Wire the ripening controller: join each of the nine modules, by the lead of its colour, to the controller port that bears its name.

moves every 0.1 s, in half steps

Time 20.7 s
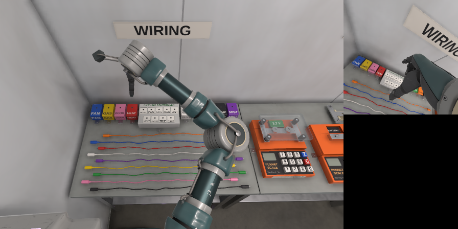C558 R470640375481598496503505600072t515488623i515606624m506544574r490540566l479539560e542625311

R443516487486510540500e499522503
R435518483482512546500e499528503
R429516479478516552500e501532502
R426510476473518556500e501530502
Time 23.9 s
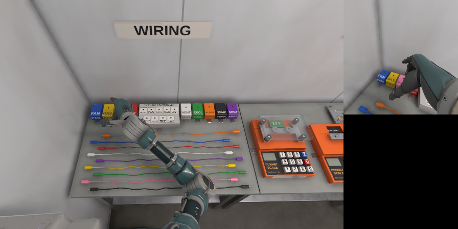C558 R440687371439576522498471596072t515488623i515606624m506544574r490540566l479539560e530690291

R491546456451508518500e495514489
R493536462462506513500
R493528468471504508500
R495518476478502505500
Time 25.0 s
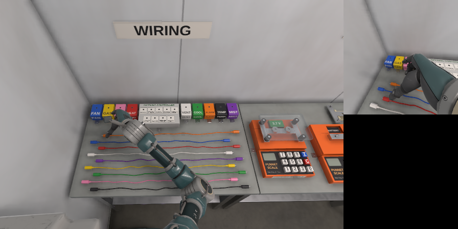C558 R438695362432573503505500600072t515488623i515606624m506544574r490540566l479539560e529694288

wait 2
R497502497
R495518498t500506502i500495502
R493540499t500511502i500489502
R490562497t500511501i500489501
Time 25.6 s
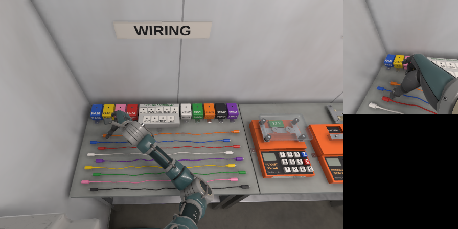C558 R437699362432573503505500600063t515493625i515600625m506544574r490540566l479539560e528695287

R488576496t500511500i500488500
R484574498t500509499i500490499
R482560499t500510500i500489500e488514486
R482544499t500512500i500488500e488508492
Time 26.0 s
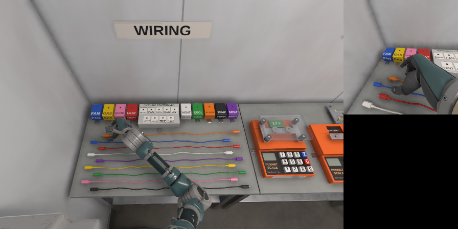C558 R434713362432573503504500600043t515507624i515585625m506544574r490540566l479539560e526700282

R484530498t500512500i500488500e490506496
R490514497t500510500i500488500
R495504498t500509500i500490500
Rt500509500i500495500
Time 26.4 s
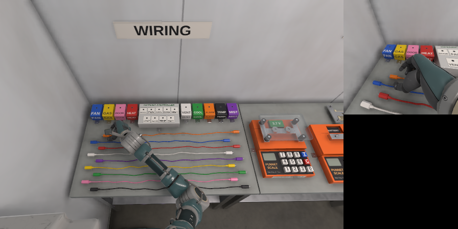C558 R432717362432573503505500600022t515520625i516570625m506544574r490540566l479539560e525701281

Rt500499500
Rt501513497i502484496m500500499r500501498l500500498
Rt500502500i500498500m500500501r500501500l501500500
R499498498t500510498i500493498m500499500r500500499l501500500
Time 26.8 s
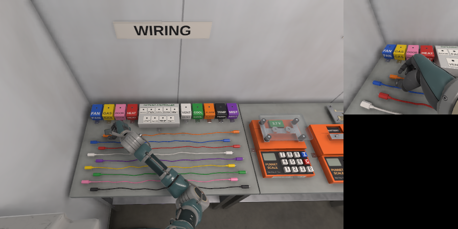C558 R432717362432573503505500600007t516529623i517559624m506544574r490541565l479539559e525701281

Rt502523492i503481492m500500497r500500498l500501498
Rt500498501i499505501m500500501r500500501l500500501
R499498498m500500501l500500501
Rt499488503m500500502
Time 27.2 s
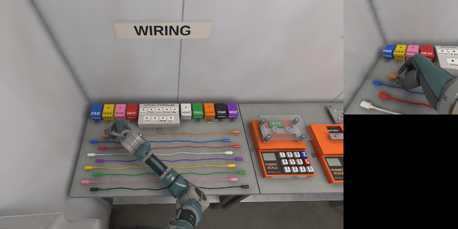C558 R433717362432573503505500600005t516532624i516562624m506543574r490540566l479539560e525701282

hold
R492502501500498500500t500501500i500499500
R479508506500494500500
R469516508500490500500t500501500
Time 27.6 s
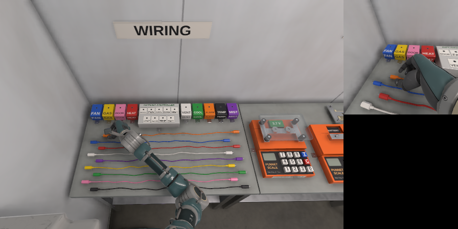C558 R432718362432573502504500600011t515529624i516565625m506544574r490540566l479539560e524700283

R468526507501490497500
R476528504i499500500
R485528500500498500500
R491520495
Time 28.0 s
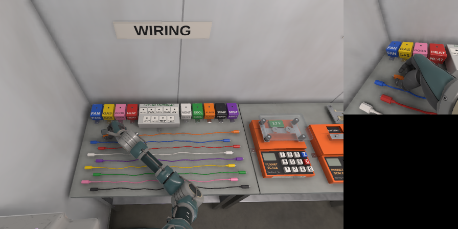C558 R426724364432574498498500600010t515529624i515565625m506544574r490540566l479539560e520700284

R495508489
R498500486
R499498483
R499502487
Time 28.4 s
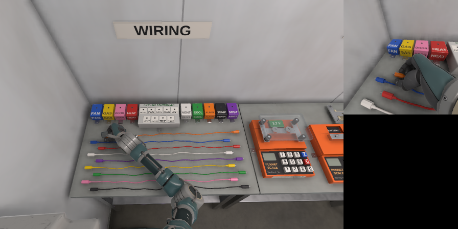C558 R426725362432573498498500600010t515529624i515565625m506544574r490540566l479539560e520701282

R498504496
R499508503
R496510502
R497510499
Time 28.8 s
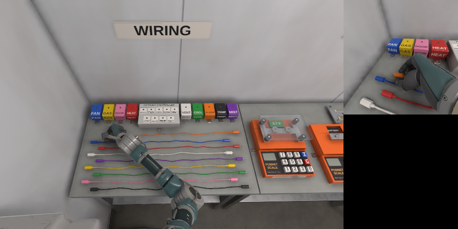C558 R426726362432573498498500600010t516529624i515565625m506544574r490540566l479539560e520702282

hold
R499508498t500504499i501496499r500500499
Rt500510498i502491498m500500497r500500497l500500498
Rt500515496i502485496
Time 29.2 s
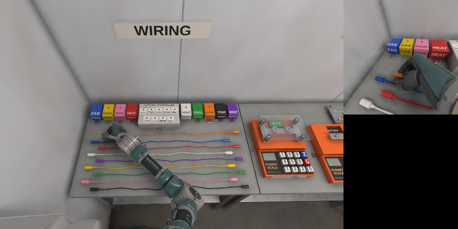C558 R426726362432573499498500600005t517533624i516561624m506544574r490541565l479539559e520702282

R498504496t500518494i502483494m500500497r500500497l501500497
R499500498t500518493i502483493m500500497r500500497
R497498499t500519493i503482493m500500497l501501498
Rm500500497r500500497l500500498
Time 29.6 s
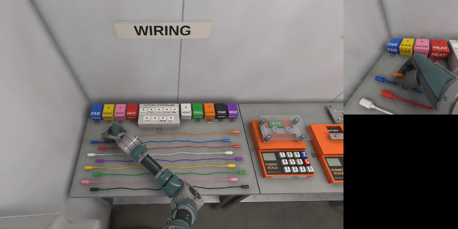C558 R426726362432573498498500600001t517535623i516559624m506544569r490540562l479540556e520702282

R499498498t500514496i502487496m500500497l500500498
R499498498t500507498i501494498m500500497r500500497l500500498
Rm500500497l500501498
Rt500507498m500500497r499501497l500501498
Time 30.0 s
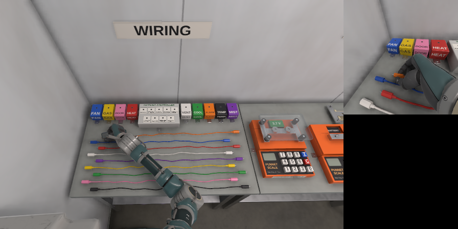C558 R426726362432573498498500600002t516535624i516559624m506544566r491540559l479540553e520702282

Rl500501498
hold
Rt500508498i501492498m500501499r500501499l500501499
hold
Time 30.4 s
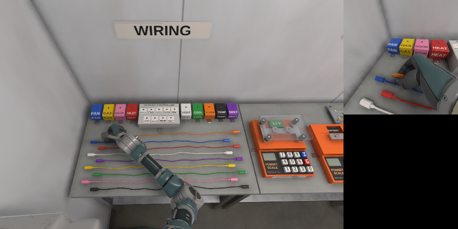C558 R426726362432573498498500600003t516534624i516559625m507544563r490542556l478542551e520702282

hold
R499496498t501509498r500502499
R499494498
R497488499
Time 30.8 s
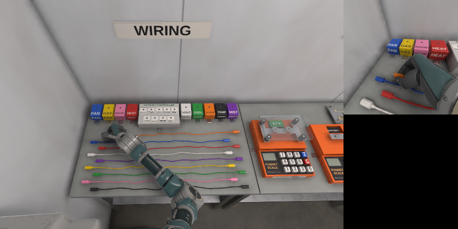C558 R426725362432573498498500600002t516535624i516560625m507545563r490543555l478542551e520701282

R497482499
R500476500
R504472500501500497500
R515456505497502488500
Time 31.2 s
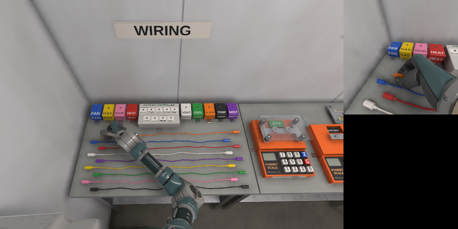C558 R427720362433574499498500600002t516535624i516560625m507545563r490543555l478542551e520701284

R525444507495506478500e508468540
R532444510492508471500t501510497i502490497
R538456513492508464500t501512496i502488496
R539462516491510463500t501515495i502486495
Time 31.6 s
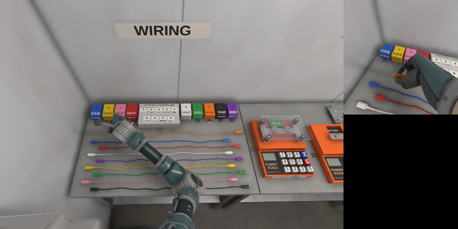C558 R435710365451587498505505600002t516535624i516559625m507545563r490543555l478542551e521693292

R541468516492510464500t502517494i503484494
R543472515492510464500t502519493i503482493
R545476516491508463500t502516494i503484494
R546478518491508463500t502514495i502486495
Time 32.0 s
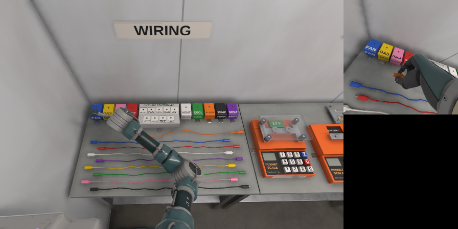C558 R446705369475597495514509599001t517535624i517559625m507545563r490543555l478542551e519685301

R546480518492510464500t502512496i502488496
R546482518492510464500t501509497i501490497
R547482520491510463500t500508497i500491497
R547484520491508463500i501491497
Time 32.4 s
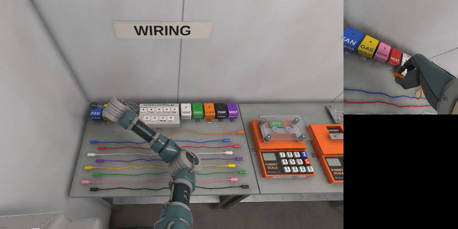C558 R457702373500599489524511597002t517535624i516559625m507545563r490543555l478542551e517676308

R544488519492508464500
R544490519492510464500
R544490519491510463500
R544492519491510463500
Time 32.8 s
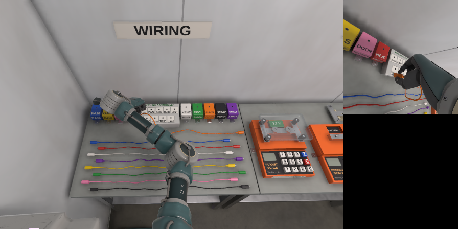C558 R468700377525595482533510594002t517535624i516559625m507545563r490543555l478542551e513669313

R543496519492510464500
R540498518492508464500e475466517
R537502517492508464500t501510497i501490497e471470514
R535506518494510464500t501509497i501492497e460474514
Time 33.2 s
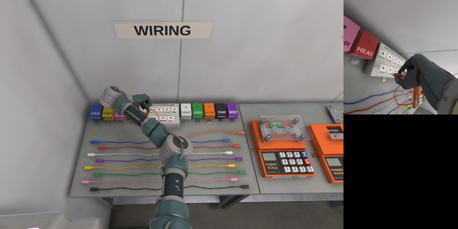C558 R478700381546584473542506591002t517535624i516559625m507545563r490543555l478542551e508662316

R531512518494510464500t501510497i502490497
R527520517492508464500t500509497i501492497
R519528516493508466500t500510497i501491497
R512530513495506478500
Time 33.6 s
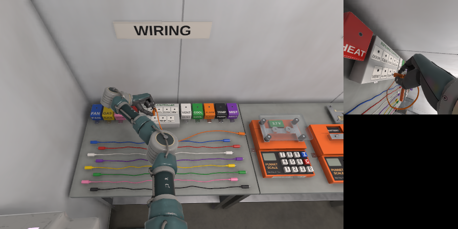C558 R484704385563569465548500588002t517535624i516559625m507545563r490543555l478542551e497659317

R505526507498502490500t501512496i502488496
R503516501t500510497i501490497
R501506497t500509497i501492497
hold
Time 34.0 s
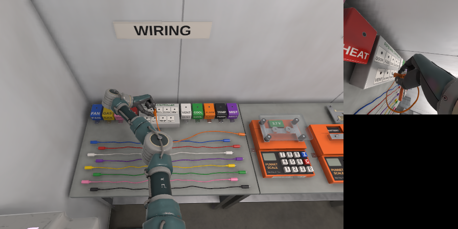C558 R485707386565567464549500587002t517535624i516559625m507545563r490543555l478542551e492660317

hold
hold
hold
hold
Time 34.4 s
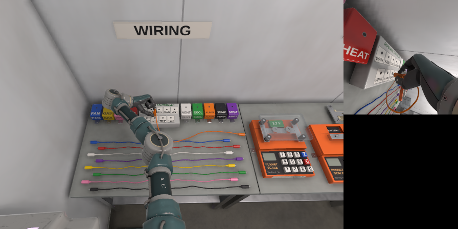C558 R485707386565568465548500587002t517535624i516559625m507545563r490543555l478542551e492660317

hold
R499504498e494494500
R499510498e489490505
R499512498e486494503
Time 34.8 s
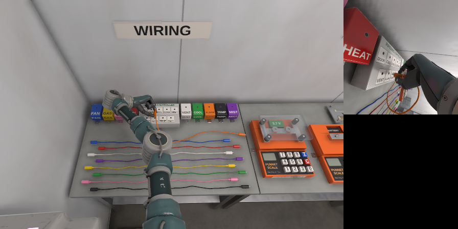C558 R485708386565567464549500587002t517535624i516559625m507545563r490543555l478542551e492659317

R499510498e487498501
R498510496498500501500e487496501
R498508496e487500499
R498508496
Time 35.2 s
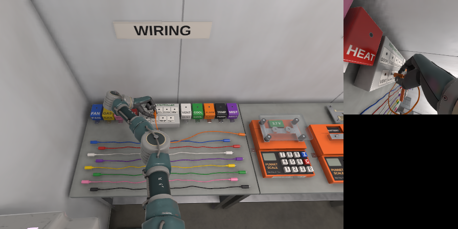C558 R485711386564567464549500587002t517535624i516559625m507545563r490543555l478542551e491659317

R498510496
hold
Rt501510497i502490497
Rt501512496i502488496
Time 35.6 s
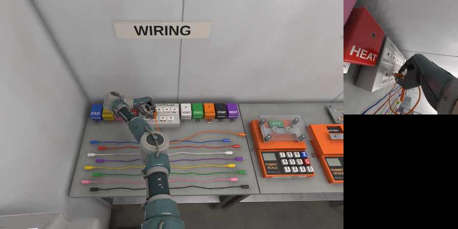C558 R485711386565567464549500587002t516535624i516560625m507545563r490543555l478542551e490659317

Rt502514495i503485495
R500504496502500499500t502517494i503482494
R500506494504500498500t502519493i503480492
R501510491506500500500t503520492i503479491
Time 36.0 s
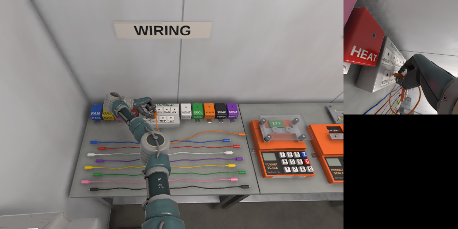C558 R485712386565568465549498587001t516536623i516559625m507545563r490543555l478542551e490659317

R501510491
R501508493502500499500
hold
hold
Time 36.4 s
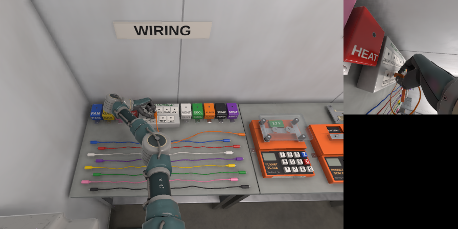C558 R485712386565568467548496587001t516536623i516559625m507545563r490543555l478542551e492660317

R498504496497500497500
R497504497494500496500
R497502497494500496500
hold
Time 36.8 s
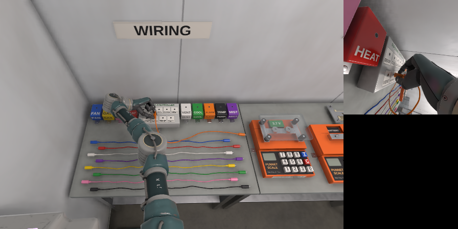C558 R484712386567565465548498587001t516536623i516559625m507545563r490543555l478542551e488660316

R500506494502500499500
R500508494506500498500
R499512492505500496500
R499516492505500496500
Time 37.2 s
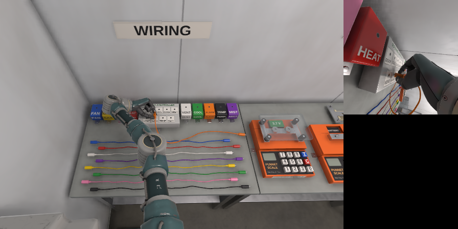C558 R484713386568565467548494587001t515536623i516559625m507545563r490543555l478542551e488660316

R501516491506500498500
R501516491504500498500
R503516492t507519493i504480492
R501514493
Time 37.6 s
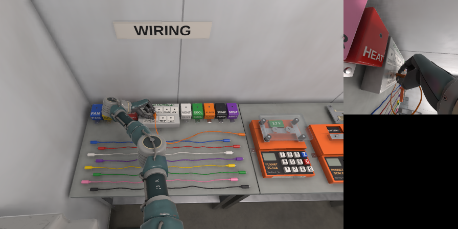C558 R484714385569565469548491587000t516539623i519558625m507545563r490543555l478542551e488662316

hold
R505506491500502500500t501508497i499485493
R507506491t498505498i498491496m500500501r500499501
Rt498501500i498494498m500500502r500499502l501499501
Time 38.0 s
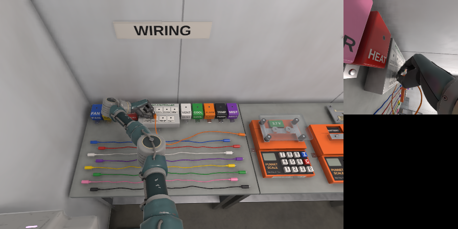C558 R483715386569566469548490587000t518542622i517556624m507545563r490543556l478542551e488662315

Rt499503499m500499503r500499503l501499502
Rt498499500i500496499
Rt498497501i500497499m500500503r500499503l500499502
Rt498498501m500500502
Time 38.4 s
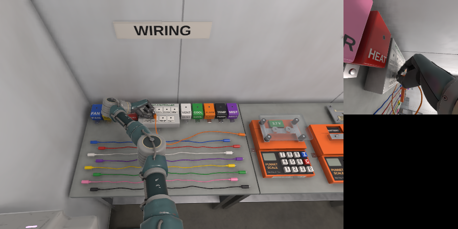C558 R483715386569566469548490587000t517541622i516557624m507544567r490541560l479540554e488662315

R506502493t500499500i500499499m500500501r500500501
R503500497t501501499i500501500m500500498r500501498l500501499
R501500497t501500499m500500498
R499500498t500499500i499502501
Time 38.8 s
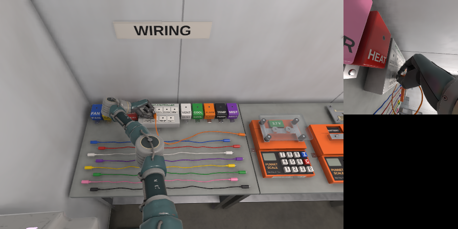C558 R483715386569565469548491587000t517541621i517557624m507544566r490542558l478541553e486662315

Rt500498500i500503500
Rt500497500i500504500
Ri500504500
hold
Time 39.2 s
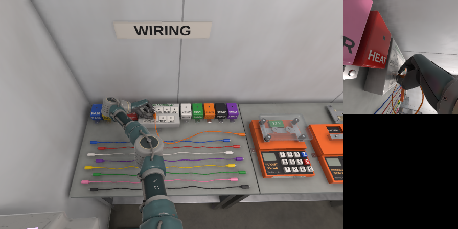C558 R483715386569565468549491587000t517538621i516562624m507544566r490542558l478541553e486662315

Ri499500500
Rt500499501i500499500
Ri500499500
hold
R501496497499500503500
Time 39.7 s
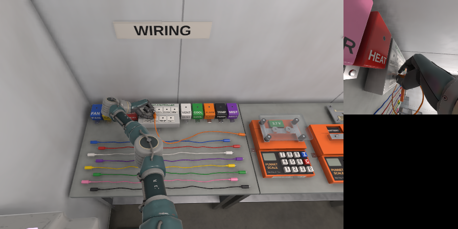C558 R483715386569565468548491587000t517538622i516561624m507544565r490542558l478541553e485662315

R506492498500500506500
R507490497500500511500t500497500m500500502r500499501l501499501
R507490497500500511500t499496501i499501501r500500502l501499502
R507488497500500511500t499496501m500500502r500500502l500500502
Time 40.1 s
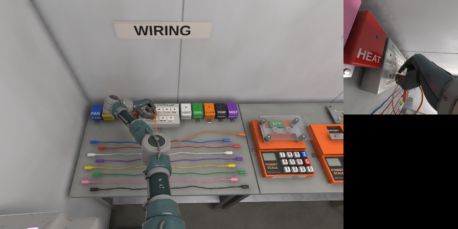C558 R484713386564570468549494587004t517534623i516562625m507544567r490542560l479540554e491661316

R507488497500500511500i500501500m500500502r500500502l500500501
R507490497500500511500r500499501
R507490497500500511500
R505492496
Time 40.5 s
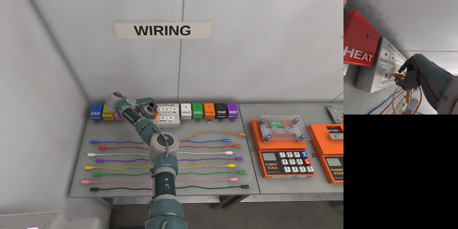C558 R486712386558575469549498587006t517532624i516563625m507544569r490541561l479540555e498661317

hold
Rt499501499
R499498498t499502499
Rt498498501i499502501m499500506r500499505l500499505
R501498497t499496502i500498501
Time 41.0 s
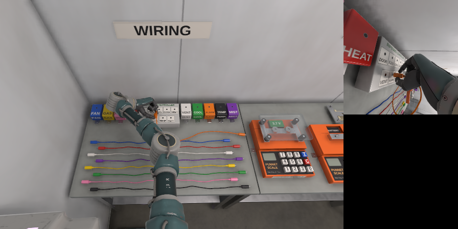C558 R486711386558575469549498587006t516532623i516563625m507543570r491541562l479540556e499661317

R503498497i500497500
Rt500498500i500494500m500500501
Ri500494500
Ri500495500
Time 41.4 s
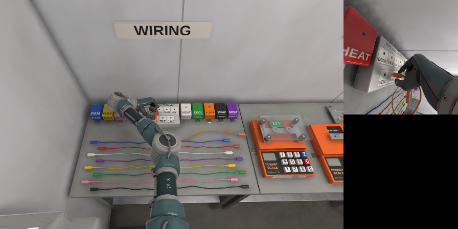C558 R486711386558575468549498587007t515529624i516559626m506543574r491540566l478539560e500661317

Ri501494500
Ri501494500
Rt501503500i501496499
Rt501515496i502486494m500500498r500500498l501500498
